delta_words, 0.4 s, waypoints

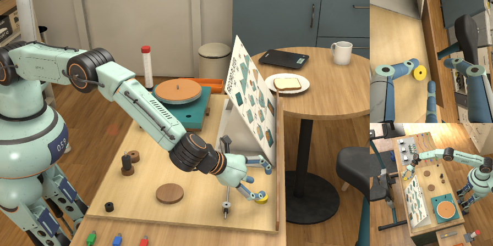R 165 797 965, 74 62 27, 59 -40 -71, 55, tips 0 -36 147, 31 18 147, -31 18 146. Base. Camera 869, -2 53 85, 100 5 0

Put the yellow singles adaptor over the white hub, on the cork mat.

R right 11 down 38 near 4 tipaway 0 open 1i500500500m500500500
